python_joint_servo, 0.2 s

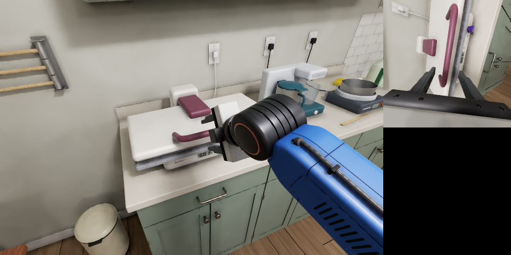R joints 34 -36 109 -12 53 104, 558 -316 212, 57 -58 -59, -41 41 -81, 73. Camera 401 116 540, 37 -75 -55, -91 -42 -5
arm.servo_j([0.588, -0.621, 1.904, -0.206, 0.933, 1.812])
arm.gripper.move(0.073)

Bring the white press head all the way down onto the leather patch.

arm.servo_j([0.546, -0.653, 1.861, -0.235, 1.015, 1.840])
arm.gripper.move(0.076)
